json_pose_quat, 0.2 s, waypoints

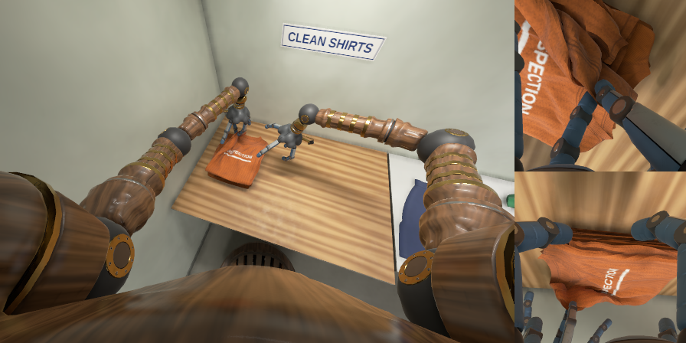R 690 -61 979, 8 34 -94, -61 76 23, 174, tips 0 -55 177, 60 0 179, 0 139 161, -137 0 162. L 815 190 953, -9 15 -99, 57 82 7, 0, tips 0 4 181, 123 0 175, 0 -15 182, -116 0 177. Base. Head 5 60. Camera 106 5 1734, 49 4 -87, 9 -100 0
{"right": {"position": [0.690, -0.061, 0.979], "rotation": [0.091, -0.310, 0.934, 0.151], "gripper": 0.174, "thumb": [0.000, -0.055, 0.177], "index": [0.060, 0.000, 0.179], "middle": [0.000, 0.139, 0.161], "ring": [-0.137, 0.000, 0.162]}, "left": {"position": [0.815, 0.190, 0.953], "rotation": [0.064, -0.293, -0.952, -0.057], "gripper": 0.000, "thumb": [0.000, 0.004, 0.181], "index": [0.123, 0.000, 0.175], "middle": [0.000, -0.015, 0.182], "ring": [-0.116, 0.000, 0.177]}, "base": [0.000, 0.000, 0.000], "head": [0.086, 1.047]}

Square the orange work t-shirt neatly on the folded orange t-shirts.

{"right": {"thumb": [0.000, -0.056, 0.177], "index": [0.060, 0.000, 0.180], "ring": [-0.139, 0.000, 0.161]}, "left": {"position": [0.820, 0.206, 0.956], "rotation": [0.056, -0.277, -0.958, -0.048], "thumb": [0.000, -0.026, 0.163], "index": [0.129, 0.000, 0.171], "middle": [0.000, 0.026, 0.152]}}
